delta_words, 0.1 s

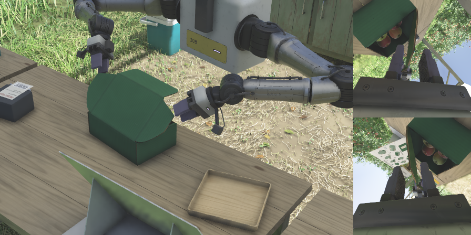R -255 860 1677, 4 52 -85, 45 75 49, 30. L 25 860 1387, -85 52 7, -50 -75 -43, 30. Base. Camera 1846, 1 54 84, 100 -1 0

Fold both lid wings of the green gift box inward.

R down 13 near 24 close 6 L left 23 down 13 tipaway 0 close 6 B500500500
